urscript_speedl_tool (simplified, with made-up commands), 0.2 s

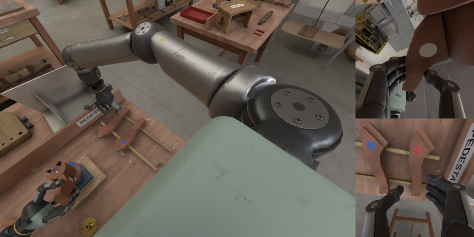R -331 609 456, 1 100 1, -91 0 41, 48, tips 0 -33 145, 23 32 147, 0 32 147, -23 32 147. L -365 535 80, 72 -31 62, -67 -51 54, 29, tips 0 24 144, 23 -23 146, 0 -23 146, -23 -24 147. Base. Head -46 56. Camera 1505, 0 83 56, 100 0 0

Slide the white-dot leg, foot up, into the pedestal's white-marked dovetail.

right: speedl(in_tool([0.002, -0.003, -0.003, 0.00, 0.00, 0.00]), a=5)
right: rq_move(158)
right: set_thumb([0.000, 0.000, 0.000])
right: set_index([0.000, 0.000, 0.000])
right: set_middle([0.000, 0.000, 0.000])
right: set_ring([0.000, 0.000, 0.000])
left: speedl(in_tool([-0.003, -0.002, 0.000, 0.00, 0.00, 0.00]), a=5)
left: rq_move(227)
left: set_thumb([0.000, 0.000, 0.000])
left: set_index([0.000, 0.000, 0.000])
left: set_middle([0.000, 0.000, 0.000])
left: set_ring([0.000, 0.000, 0.000])
set_base([0.002, 0.000, 0.00])
set_head([0.00, 0.00])
